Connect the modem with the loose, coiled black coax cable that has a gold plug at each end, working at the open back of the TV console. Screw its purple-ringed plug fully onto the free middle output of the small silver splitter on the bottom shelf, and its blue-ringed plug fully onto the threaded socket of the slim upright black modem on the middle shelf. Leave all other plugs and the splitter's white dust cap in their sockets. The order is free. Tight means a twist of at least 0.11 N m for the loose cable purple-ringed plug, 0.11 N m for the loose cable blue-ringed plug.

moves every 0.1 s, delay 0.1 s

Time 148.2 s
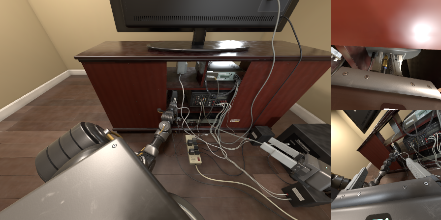C542 R587582303447507585578543545110e622620201 L517641432523514596526404508020e474644309 E545541

L500500500501500497500
L500501500506500480500
L500503500512500461500
L500504500515500448500
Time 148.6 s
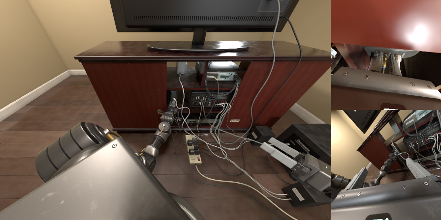C542 R587582303447507585578543545110e622620201 L517641432524506597511401503018e475644308 E545541

L500503500516501445500
L501502500514501452500
L501502499511500462500
L501500499507500475500
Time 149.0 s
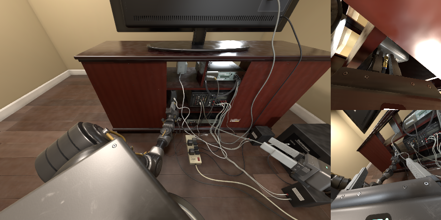C542 R587582303447507585578543545110e622620201 L517642433517471594447417484018e484642308 E545541

L500499500504500487482
L500499500502500495500
hold
hold
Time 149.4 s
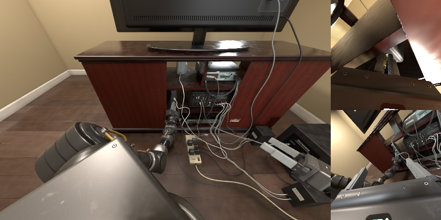C542 R587582303447507585578543545110e622620201 L518642432511464593433429480012e489639311 E545541

L500501500499500504500
L500500500494500520500
L499499500488500539500
L498498500485500553500
